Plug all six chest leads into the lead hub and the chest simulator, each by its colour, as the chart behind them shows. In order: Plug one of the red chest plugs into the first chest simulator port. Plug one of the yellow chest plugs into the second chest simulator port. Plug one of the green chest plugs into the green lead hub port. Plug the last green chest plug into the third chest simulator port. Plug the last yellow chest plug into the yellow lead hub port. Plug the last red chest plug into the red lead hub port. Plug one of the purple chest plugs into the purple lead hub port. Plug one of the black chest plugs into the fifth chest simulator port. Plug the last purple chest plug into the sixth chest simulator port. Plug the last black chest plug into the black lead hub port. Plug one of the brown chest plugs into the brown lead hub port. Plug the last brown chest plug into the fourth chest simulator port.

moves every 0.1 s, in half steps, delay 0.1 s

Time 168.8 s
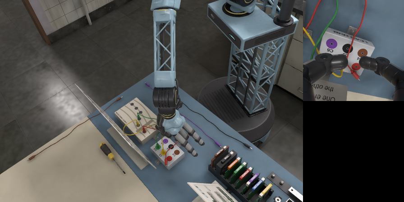C550 R492761414504600497583495445017t500479658i530625657m500519660r470624657e505617503

R504550500500512498500e477538491
R506562500500512498500e485538483
R504554500500510500500e495530480
R502542502e497524484
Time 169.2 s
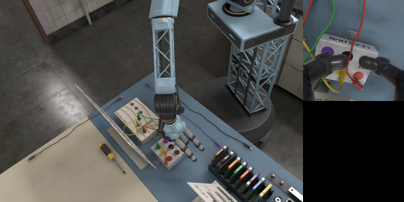C550 R493771414505600497579495439017t500479658i530625657m500519660r470624657e502623502

R498530502
R498514500
R498504500
hold
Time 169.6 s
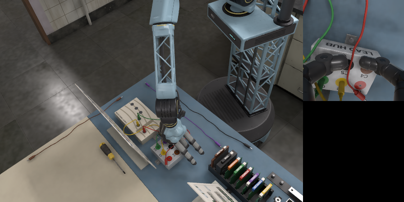C550 R493777414504600497578495437017t500479658i530625657m500519660r470624657e502627499

hold
hold
hold
hold
hold
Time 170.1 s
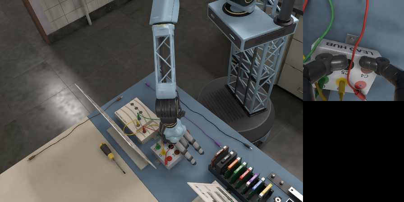C550 R493777414504600497578495437017t500479658i530625657m500519660r470624657e502627499

hold
Rt500501500m500498500
Rt500505500m500495500
Rm500495500
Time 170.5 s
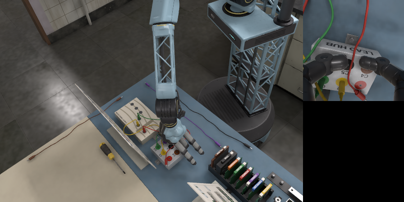C550 R493777414504600497578495437015t500479658i530625657m500518660r470624657e502627499

Rt500504500m500495500
Rt500504500m500495500
Rm500495500
Rt500504500m500495500
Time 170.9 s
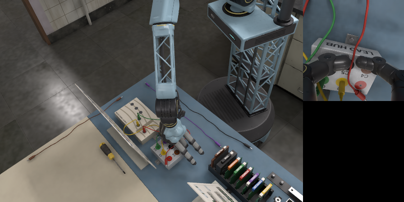C550 R493777414504600497578495437004t500484658i530625657m500512660r470624657e502627499

Rt500504500m500495500
Rt500504500m500495500
Rt500504500m500495500
Rt500505499m500495499
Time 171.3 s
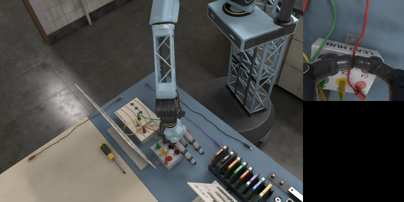C550 R493777414504600497578495437000t500488658i530625657m500507661r470624657e502627499

Rt500505499
Rt500503498i500499500m500494497
Rt500507494i500496504m500486491r500496503
R502496502t500512492i500493506m500479486r500493506
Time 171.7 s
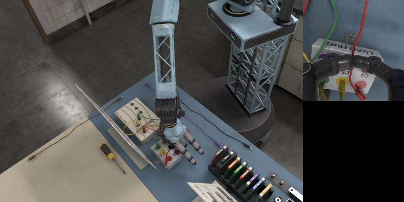C550 R493776414504600497578495437000t500489659i530624658m500507662r470624657e502627499

R512474503498496500500t500514491i500492506m500477484r500493506
R527450508498488500500i500492506r500492506
R545444519500476500500i500492506r500492506
R556456529500468498500i500492505r500492506
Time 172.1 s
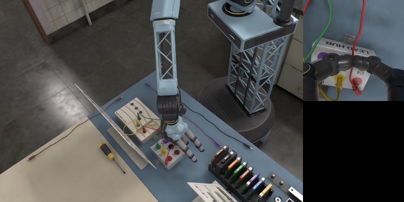C550 R497769415504600496582495443000t500489659i530615665m500506661r470615665e504620503

R560468530500464498500i500492505r500492505
R558478530500462498500i500492505r500492505
R554486529498462498500i500492505
R550492527498462500500i500492505r500494503
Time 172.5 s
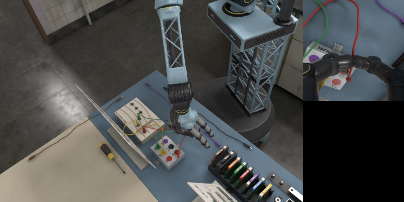C550 R509763422506600497594494467000t500489659i530605671m500506661r470605671e505613508

R546498527496464500500i500494503
R544500525496464498500r500496502
R540506526496462498500i500498501r500495502
R540508524494462498500i500497501
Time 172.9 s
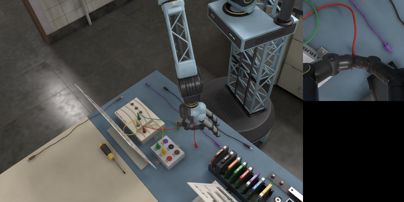C550 R518763427506600496599493491000t500489659i530598675m500506661r470600674e505611511

R540510524494464498500r500496502
R536510524494464496500
R534516524494464496500
R532522526494464496500r500499500
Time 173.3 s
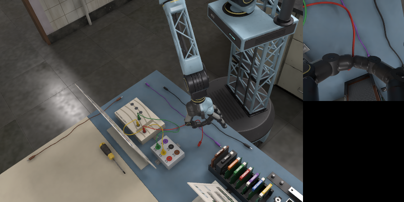C550 R526765432509599493598492519000t500489659i530595676m500506661r470596676e503611514

R526528526494464494500
R518536531494464494500
R506552534492466493500
R500562534492468493500
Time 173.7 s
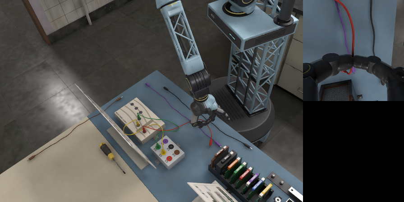C550 R532772438515598491587491548000t500489659i530595676m500506661r470594676e494619518

R490562531494476494500
R489552523496484494500
R493528512498492498500
R496510504
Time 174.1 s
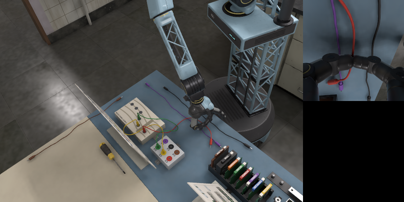C550 R531784444521597490577489562000t500489659i530595676m500506661r470595676e486629521

hold
R498500500500500500500
hold
hold
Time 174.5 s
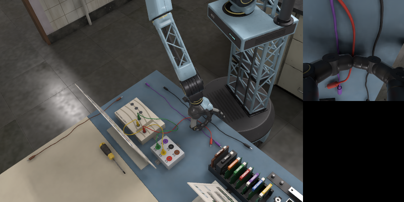C550 R530784444521597490577490563000t500489659i530596676m500506661r470595676e486629521

hold
hold
hold
R482498499500498500500i500498501m500479485
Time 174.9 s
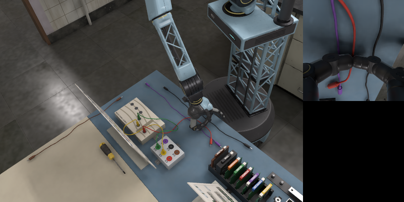C550 R530784444521597490577490563000t500489659i530596676m500506661r470595676e486629521

R466496498500494500500t500513491m500480486r500499500
R456498499500494498500m500479485
R458500497500494498500t500514490m500478484
R458500497502494500500t500513492m500479486
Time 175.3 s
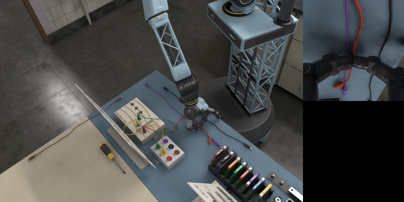C550 R525784444522597491575489565000t500489659i530596676m500506661r470594676e483632525

R460502497502494500500t500510494i500497501m500484490r500500501
R460504497500494500500t500507495m500488492r500499501
R462504498500494500500r500499500
R478504499t500508495i500499500m500487492r500500499
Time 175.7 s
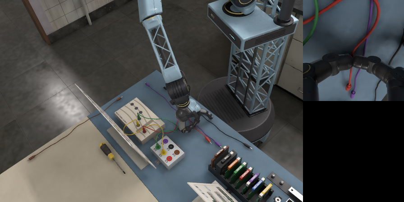C550 R516784443523597493572488568000t500488659i530595676m500506662r470594677e479637530

Rt500509494m500485490
R500500500t500511493i500499501m500483489r500502500
Rt500512492m500481487
Rt500513491m500479485
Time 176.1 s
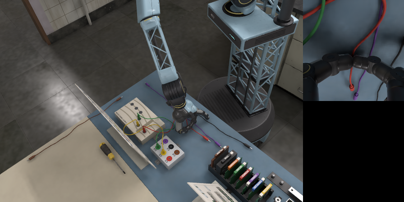C550 R513785443523597494571487569000t500488659i530596675m500506661r470594676e478639531

Rt500514490m500478484
Ri500499500
Rt500509493i500506497m500486489r500508496
Rt500498498i500511494m500501496r500517491
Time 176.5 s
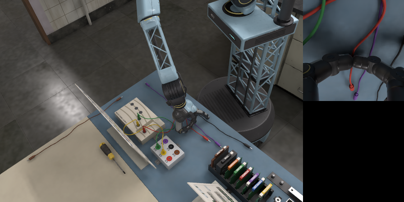C550 R513784443523597494571487569000t500488659i530596676m500506661r470595676e478639531

Rt500491500i500519489m500511498r500528482
Rt500489501i500516490m500513500r500520486
Rt500491500i500516489m500512501r500510492
Rt500496500i500512491m500505501r500505496
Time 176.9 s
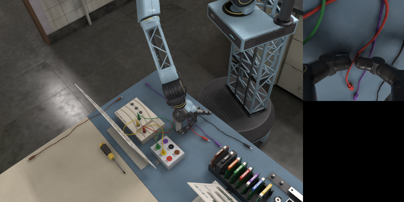C550 R513785443523597494571488569009t500482658i530613666m500514659r470620661e478639531

hold
hold
hold
hold
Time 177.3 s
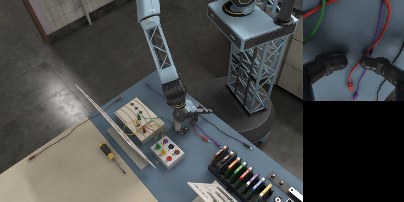C550 R513785443523597494571488569018t500478658i530624657m500520660r470624658e478639531

hold
R500498500
R500488500
R500480500
R500484502
hold
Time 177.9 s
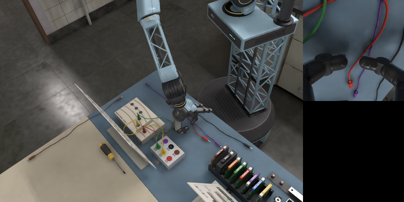C550 R513782443523597494571488569018t500478658i530625657m500520660r470624657e478637532

R500500500
hold
R502496498
R506474494496500498500
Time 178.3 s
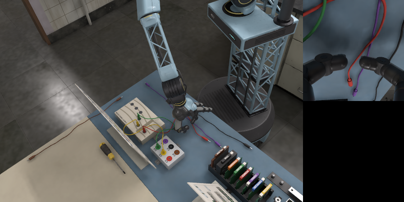C550 R513782443523597494571488569018t500478658i530625657m500520660r470624657e478637532

R511450487492498495500
R524440474485494487500
R540448461481492479500
R547462451478490473500
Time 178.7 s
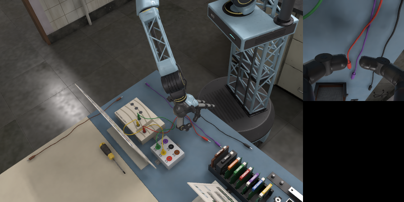C550 R518770437531594485568489573018t500478658i530625657m500520660r470624657e476637539

R549476449478490473500
R543508453480492475500
R536538462485494479500
R523554477491496487500
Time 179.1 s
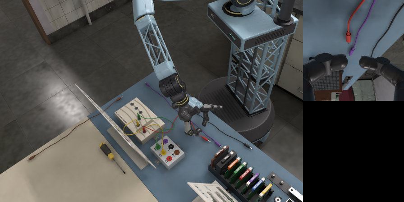C550 R527769428547585477561488578018t500478658i530625657m500520660r470624657e470650542

R513550489496498492500
R506530496
hold
hold
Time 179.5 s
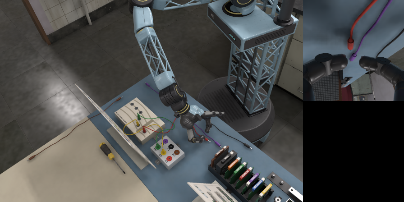C550 R530778425551582475560487579018t500478658i530625657m500520660r470624657e468664541

hold
R502500500
R502502500500500502500
R498514502504500508500
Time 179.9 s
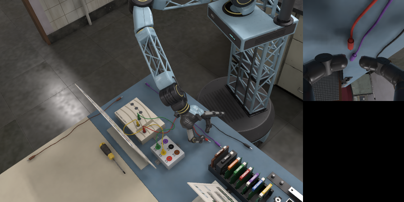C550 R530778425551582475560487579018t500478658i530625657m500520660r470624657e468664541

R492526504509500511500
R494532502507498510500
R496530502
R500516502502500502500
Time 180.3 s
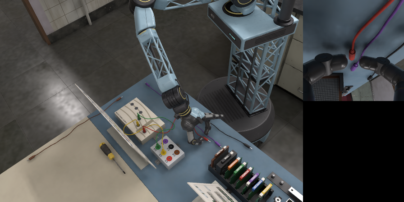C550 R529783426546586479560488579018t500478658i530625657m500520660r470624657e470661536

hold
hold
hold
Rt500504500m500498500
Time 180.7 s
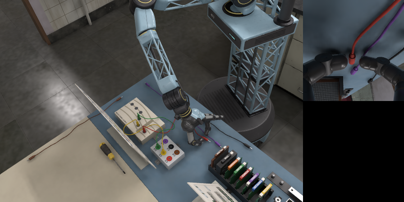C550 R529784426545587479560487579018t500478658i530625657m500520660r470624657e470662534

R500500500t500507500m500495500
Rm500495500
Rt500505500m500495500
Rt500504500m500495500
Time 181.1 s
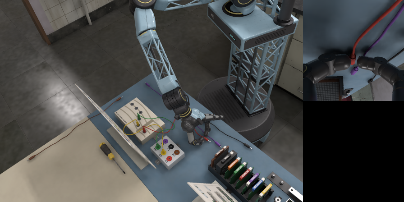C550 R529785426545587479560487579006t500485658i530625657m500514660r470624657e470662534

Rm500495500
Rt500499499m500499499
Rt500504496i500498502m500492495r500498502
Rt500509493i500494505m500485490r500494505
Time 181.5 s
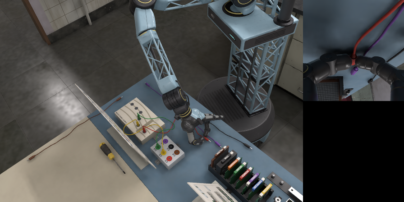C550 R529785426545587479560487579004t500485659i530625657m500513660r470624657e470662534

Rt500513492i500493506m500480488r500493506
Ri500492506m500480487r500492506
Ri500492506m500479487r500492506
Rt500514491i500492506r500492506
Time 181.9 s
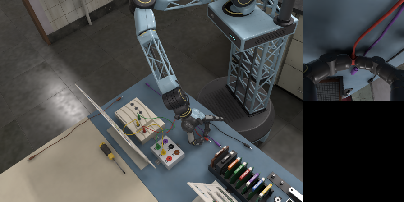C550 R529785426545587479560487579004t500485659i530615665m500512660r470615665e470662534

Ri500492505r500492505
Ri500492505r500492505
R500494500i500492505r500492505
R498470498503498508500i500492505r500492505e513454487
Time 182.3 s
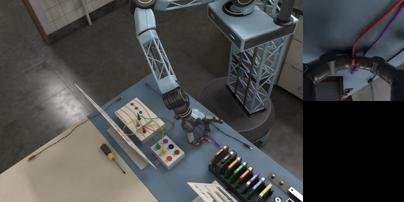C550 R529784426546587480560487579004t500485659i530609669m500512660r470606671e470662534

R496442496505498516500i500492505
R489424489508496524500e538400468
R481424485510496531500e549394459
R475432482512496535500e563394446
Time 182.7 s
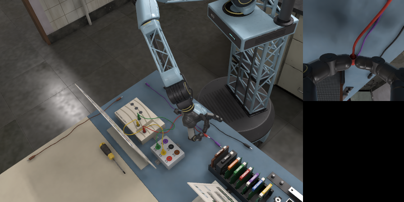C550 R526772425534593484560492580004t500485659i530600675m500512660r470600675e475647530

R475438478514496535500
R472446472514496537500
R468452468514496537500
R468458464516496537500
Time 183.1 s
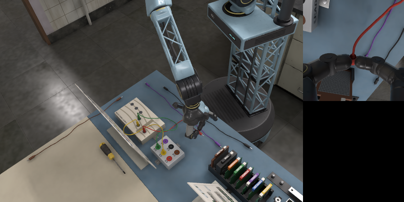C550 R520760420509599494559500581004t500485659i530599675m500512660r470599675e488627519

R463464458516496537500
R463468454516496537500
R463470450516498537500
R465474446518498537500
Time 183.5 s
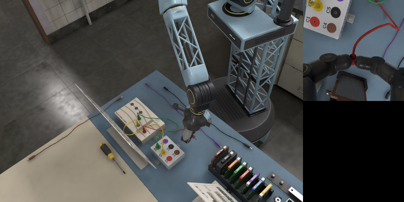C550 R510751410480598506555506583004t500485659i530599675m500512660r470599675e506619501

R462480444518496535500
R460482444518496535500
R457482447520498537500
R461484446520498537500
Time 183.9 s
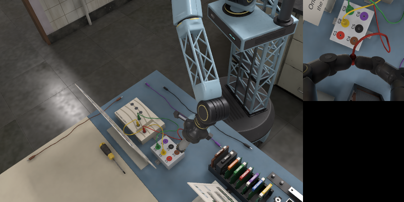C550 R502747400460590517552507585004t500485659i530599675m500512660r470599675e515623489

R461490450520496537500
R459494458520494535500m500480488
R458502473520494535500
R460522499520496535500
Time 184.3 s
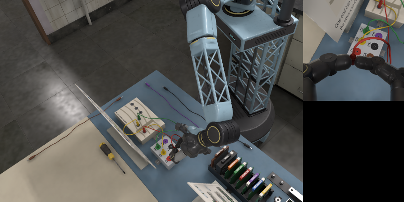C550 R493744390439574528548506588004t500485659i530599675m500512660r470599675e527634473

R467544522520496531500
R474564538515496523500
R483578543509496517500
R490574531505498510500
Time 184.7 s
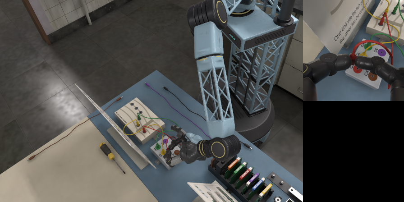C550 R486754395426558534544504590004t500485659i530599675m500512660r470599675e533644466

R495560514
R498534504
Rm500479487
hold
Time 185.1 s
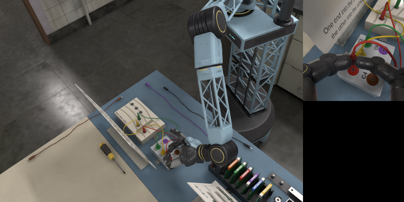C550 R485765398424555535544504590004t500485659i530599675m500512660r470599675e533652463

hold
R506514498502500500500
R510524497504500500500
R508520497
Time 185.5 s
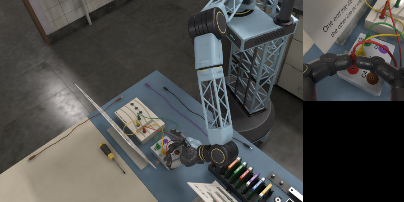C550 R486767398424555535544502590004t500485659i530599675m500512660r470599675e533654462

hold
hold
hold
hold
hold
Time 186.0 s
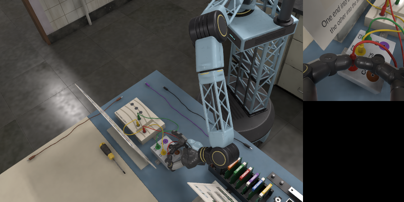C550 R486768398424555536544502590004t500485659i530599675m500512660r470599675e534655462

R500502500
R502506500
R502508500
R500508502
R498510502
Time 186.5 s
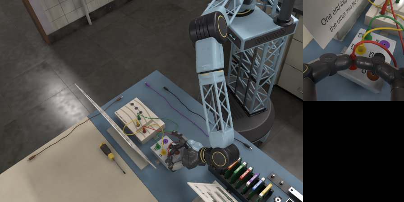C550 R487769398424555536544502590004t500485659i530599675m500512660r470599675e534656462

R500512500
R500512500
hold
hold
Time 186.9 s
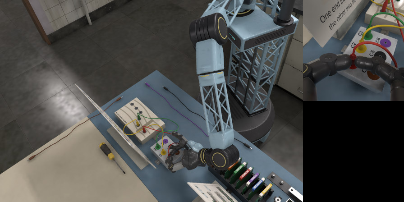C550 R487771398424554536544502590003t500485659i530599675m500512660r470599675e534658461

R500504502
hold
Rt500514491i500501499r500501499
Rt500510494i500507496m500485491r500507496
Rt500501498i500514491m500497497r500514491
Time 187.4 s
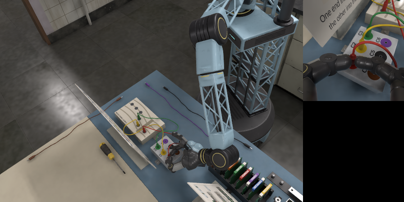C550 R487771398424554535544502590003t500485659i530599675m500512660r470599675e534658461

Rt500495499i500516489m500506500r500516489
Rt500494499i500515490m500508500r500515489
Rt500494500i500513489m500508501r500513489
Rt500497500i500509493m500504500r500509493
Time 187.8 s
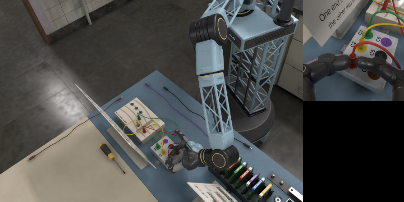C550 R487772398424555535544502590011t500482658i530616664m500516660r470616664e534658461

Rm500501500
hold
R496498502500500496500
R492498503497500490500
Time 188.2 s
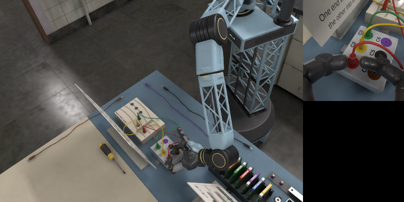C550 R487772398424555535544502590017t500479658i530625657m500520660r470625657e534658461

R490498505497500488500
R492498504497500488500
hold
R498500500
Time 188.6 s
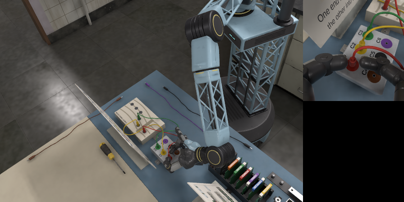C550 R485771398429561535544500590017t500479658i530625657m500520660r470625657e529655464

hold
R500500500
Rt500502500m500498500
Rt500505500m500495500
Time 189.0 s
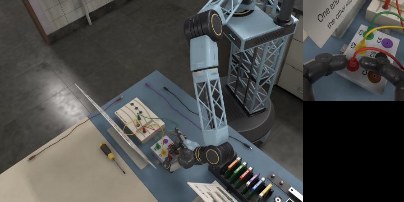C550 R485772398429561535544500590017t500479658i530625657m500520660r470625657e529655464

Rt500505500
Rt500504500m500495500
Rt500503500m500495500
Rt500501499m500496498
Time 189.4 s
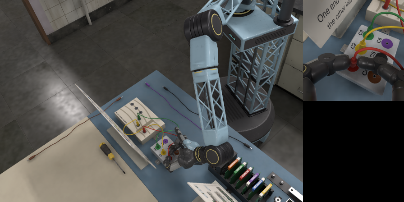C550 R485772398429561535544500590008t500483658i530625657m500515660r470625657e529655464

Rt500506496i500496503m500488493r500496503
Rt500511493i500493506m500481488r500493506
Rt500513493i500493506m500480488r500493506
Ri500492506r500492506
